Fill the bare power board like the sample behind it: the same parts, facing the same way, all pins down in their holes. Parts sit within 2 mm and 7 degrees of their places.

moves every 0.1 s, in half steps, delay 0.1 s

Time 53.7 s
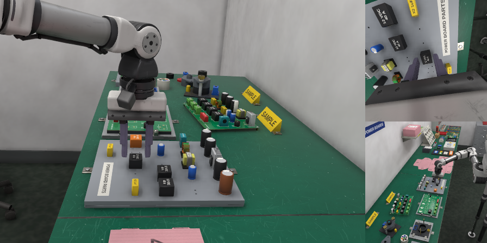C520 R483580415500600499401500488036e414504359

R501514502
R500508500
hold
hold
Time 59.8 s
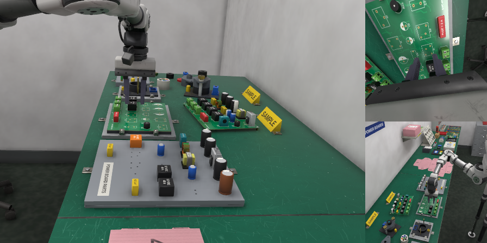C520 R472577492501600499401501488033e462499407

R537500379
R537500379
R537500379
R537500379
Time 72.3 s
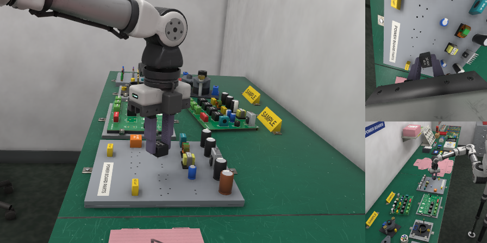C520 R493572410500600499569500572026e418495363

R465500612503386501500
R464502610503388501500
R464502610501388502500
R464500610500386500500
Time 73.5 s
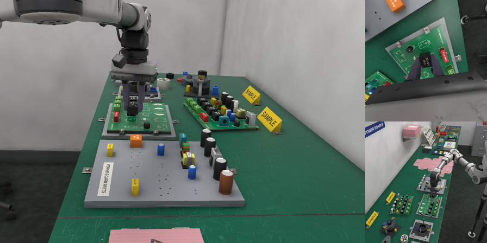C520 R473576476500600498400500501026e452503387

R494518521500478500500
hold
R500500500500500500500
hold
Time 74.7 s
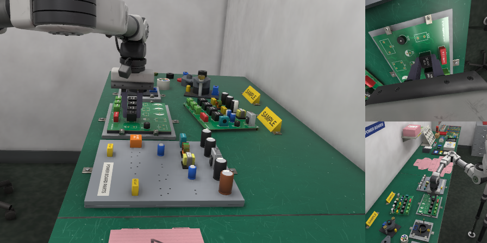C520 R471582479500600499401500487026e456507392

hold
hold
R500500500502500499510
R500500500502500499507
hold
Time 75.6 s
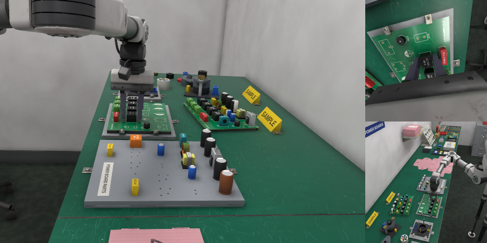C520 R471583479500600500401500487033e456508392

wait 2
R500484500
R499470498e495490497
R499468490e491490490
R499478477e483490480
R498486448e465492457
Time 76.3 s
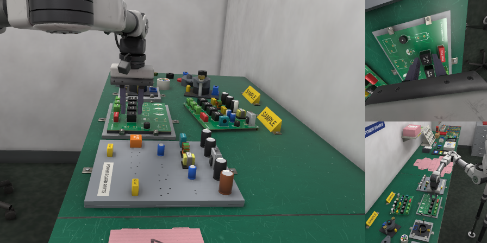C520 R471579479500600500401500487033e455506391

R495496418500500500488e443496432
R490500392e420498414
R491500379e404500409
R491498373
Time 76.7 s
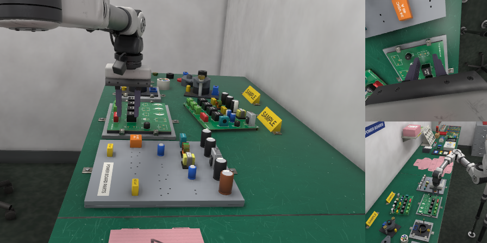C520 R470577464500600500401500487031e444505378

R491500373
R491506379
R490510392
R493514420
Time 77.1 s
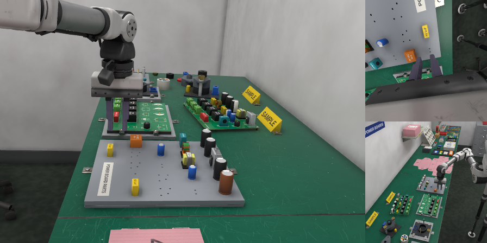C520 R468577438500600500401500487021e421505362

R496514449
R498510475
R499504492498502501500
hold
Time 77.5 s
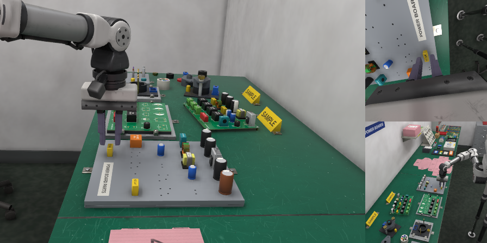C520 R467580426500600500401500487021e410506357

hold
R501512502
R501522502
R500524500
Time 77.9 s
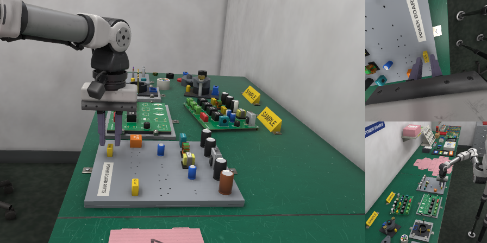C520 R467580426500600499401499488021e411506357

R500516500
R500508500
hold
hold
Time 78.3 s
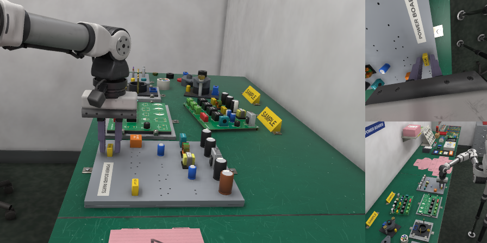C520 R467584426500600499401499488021e412508357

R500500500500498500479
hold
R500500500500500500500
hold
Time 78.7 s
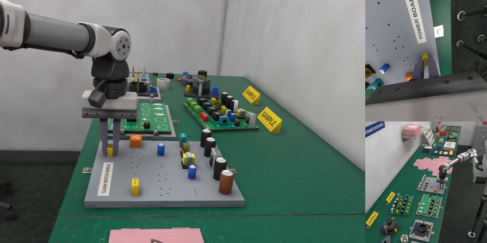C520 R467584426500600499401499487011e412508357

hold
hold
R501484502
R501466508
R503448530
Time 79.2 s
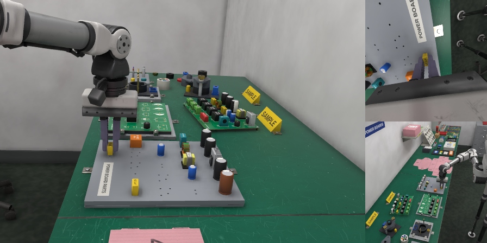C520 R467582426500600499401500487011e412508357

R506442559
R511456593
R513478618
R515492632
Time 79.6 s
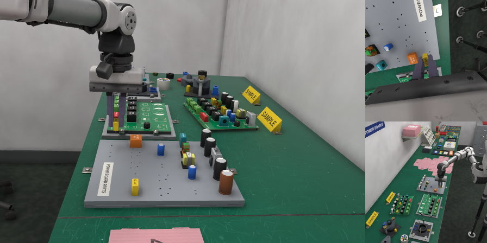C520 R469572444500600499401499487011e426501365

R514498636
R514500636e610504595
R512500637e603510606
R514500634e590506612
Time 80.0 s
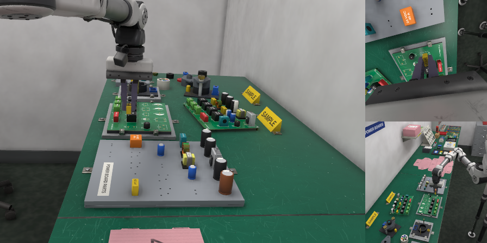C520 R472572468500600499401500487011e444501379

R514500634
R514500636
R514502636
R514516628
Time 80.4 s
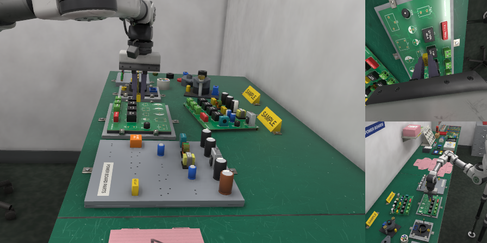C520 R474572496500600499401500487011e462502404

R513530613
R510534583
R506528553
R505518523
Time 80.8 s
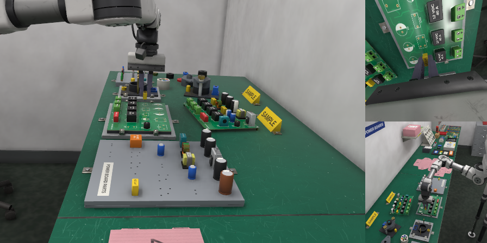C520 R476577517500600499401500487011e469505426

hold
hold
hold
hold
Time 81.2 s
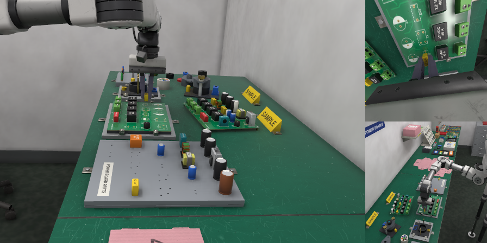C520 R477579518500600499401500487011e470507429

hold
hold
R499498498
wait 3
R500508500
R500514500
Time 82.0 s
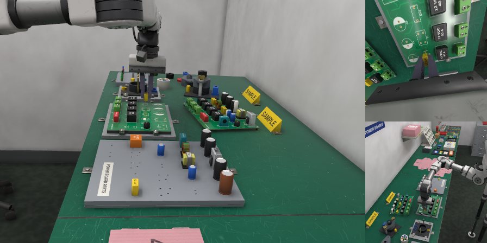C520 R477578518500600499401500487011e470507429

R500516500
R500512500
R501510502
R501510502
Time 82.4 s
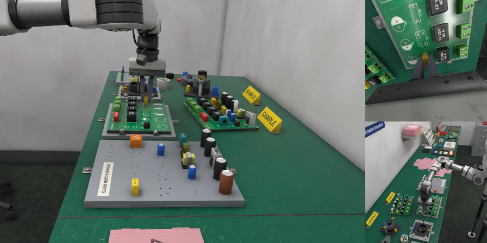C520 R477581518500600499401500487011e470508429

R500512500
R500506500
hold
hold
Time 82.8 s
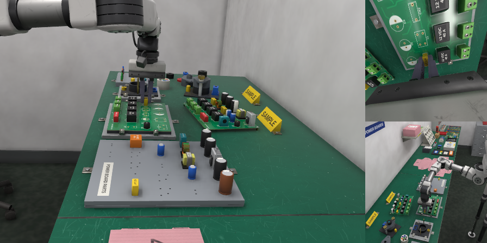C520 R477582518500600499401500487011e470509429

R500502500500500500510
R500502500500500500507
hold
hold
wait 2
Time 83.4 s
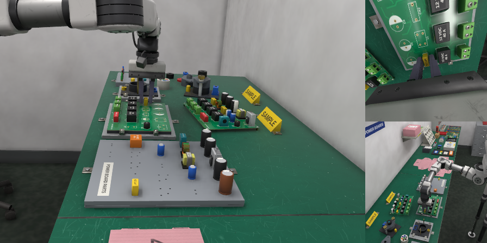C520 R477583518500600499401500487018e471509429

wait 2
R500484500
R501470497
R501468489
R501476477
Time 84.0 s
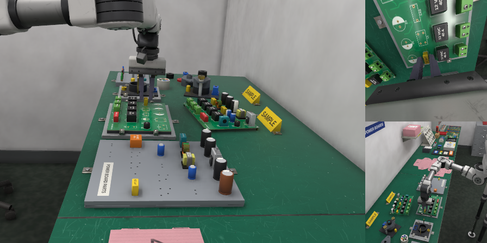C520 R477579518500600500401500487018e470507429

R503486451
R507494422
R508500394
R508500380500500500503
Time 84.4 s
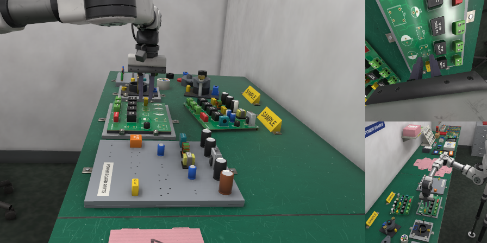C520 R478576506500600500401500487018e468505420

R508500375
R508500375
R508500374e435502390
R508500374
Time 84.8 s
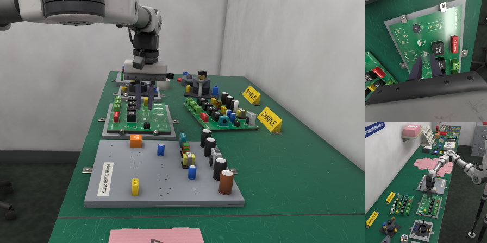C520 R480577481501600500401501487021e458503397

R510500373
R510500375
R510500375
R508500375
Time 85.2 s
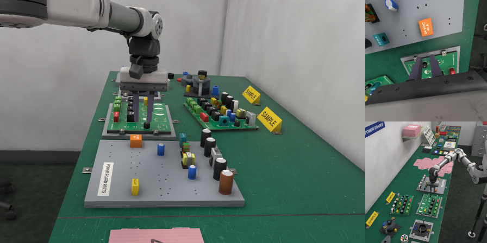C520 R481577455500600500401500487021e443504377

R508500374
R510500373
R510502373
R510502375
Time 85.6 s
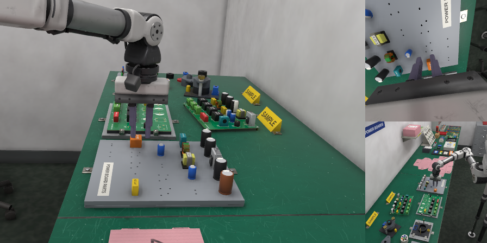C520 R483576429500600500401500487021e425504364

R508500375
R508500375
R508506382
R508510393
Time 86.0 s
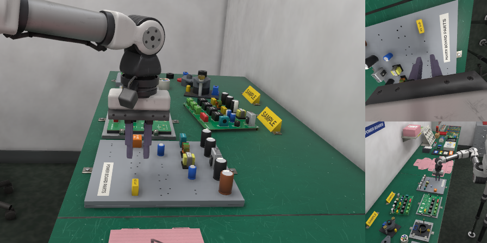C520 R485577404500600500401500487021e410505357

R506514420
R504516448
R503510478
R500504494
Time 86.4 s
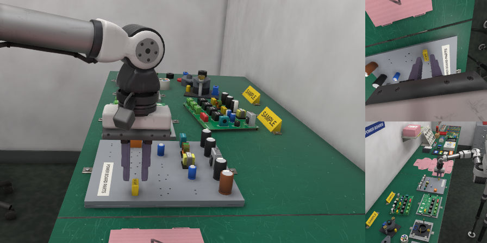C520 R486579389500600500401499487021e403507355

R500500500
hold
R500502500
R500512500
R500522500
R501522502
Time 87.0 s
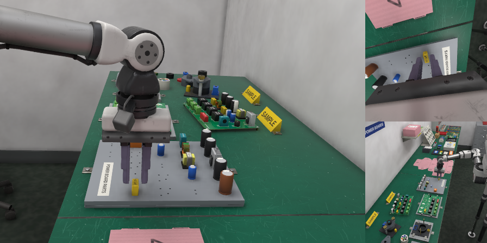C520 R486580389500600499401500487021e403507355

R501516502
hold
hold
hold
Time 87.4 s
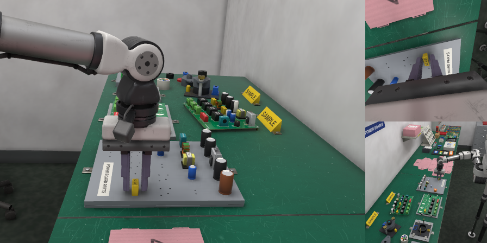C520 R486584389500600499401500487021e403509355

R500500500500500500479
hold
hold
hold
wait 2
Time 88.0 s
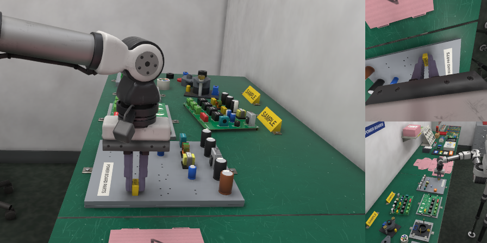C520 R486584389500600499401500487011e403509355

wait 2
R499484503e503498501
R499468509e498490501
R499452530
R497448558
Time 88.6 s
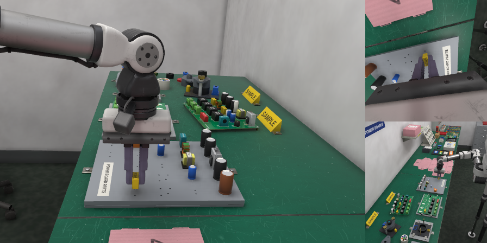C520 R486580390500600499401500487011e403508355

R494462592
R494482618
R492496633
R493500635
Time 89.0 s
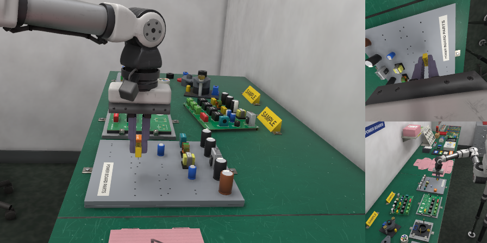C520 R485573410500600499401500487011e409503357

R491500635
R493500635
R493500635
R491500635
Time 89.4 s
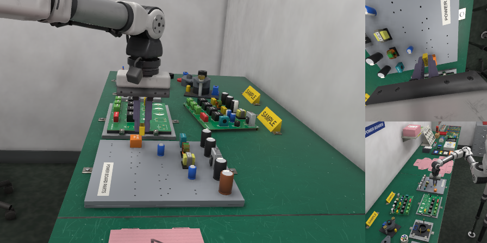C520 R483573437500600499401500487011e426501365

R491500635
R493500637
R493502635
R492502633
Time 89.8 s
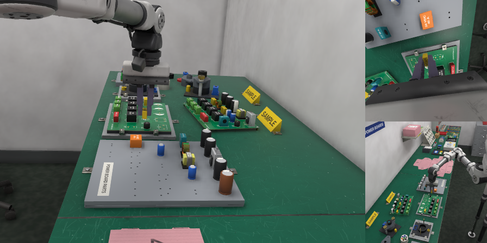C520 R482573465500600499401500487011e445500380

R492510626
R493520616
R496526585
R498524553
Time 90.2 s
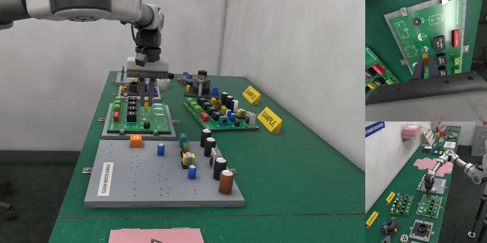C520 R480576490500600499401500487011e460502401

R499514523
hold
hold
hold
R500506500
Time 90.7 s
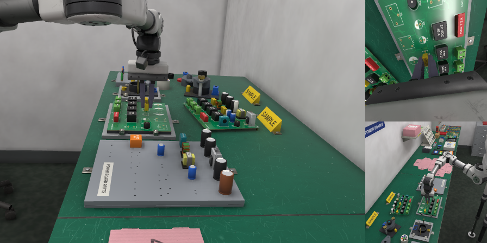C520 R480579494500600499401500487011e464504407

R500510500
R500514500
R500512500
R500512500
